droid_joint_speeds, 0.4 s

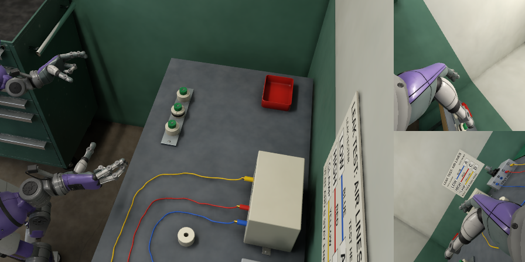R joints 3 15 -24 123 100 17 -6, 436 -50 1007, 65 75 13, 74 -66 7, 96, tips 15 -12 123, 23 106 124, 6 106 125, -10 40 66. L joints -37 35 11 124 71 43 49, 315 363 986, 93 -36 10, -35 -93 -14, 96, tips 15 12 123, 23 -106 124, 6 -106 125, -10 -40 66. Torso joints 467. Base. Camera 611 -755 1937, 7 63 -77, 99 -11 0

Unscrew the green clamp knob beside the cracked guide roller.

[-0.03, 0.00, 0.01, 0.02, -0.04, -0.01, 0.03, 0.00, 0.000, 0.000, 0.000, 0.000, 0.000, 0.000, 0.000, 0.000, 0.000, 0.000, 0.000, 0.000, -0.03, 0.00, 0.00, 0.01, -0.02, 0.02, 0.01, 0.00, 0.000, 0.000, 0.000, 0.000, 0.000, 0.000, 0.000, 0.000, 0.000, 0.000, 0.000, 0.000, 0.000, 0.262, 0.042, -0.069]
